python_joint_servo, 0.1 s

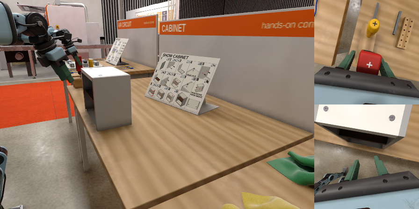R joints 38 71 -37 110 71 -67 6, 447 -390 975, 38 18 -90, 42 -91 0, 44. L joints 62 40 -55 79 51 -76 33, 591 326 934, 37 2 -93, 5 -100 0, 66. Torso joints 519. Base. Camera 389 -1227 1139, 45 83 -33, 88 -47 1
right.servo_j([0.657, 1.236, -0.639, 1.926, 1.232, -1.161, 0.112])
right.gripper.move(0.044)
left.servo_j([1.079, 0.705, -0.960, 1.377, 0.883, -1.326, 0.577])
left.gripper.move(0.066)
torso.move(0.519)
base.move(0.000, 0.000, 0.000)

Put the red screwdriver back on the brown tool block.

left.servo_j([1.101, 0.756, -0.931, 1.501, 0.914, -1.423, 0.619])
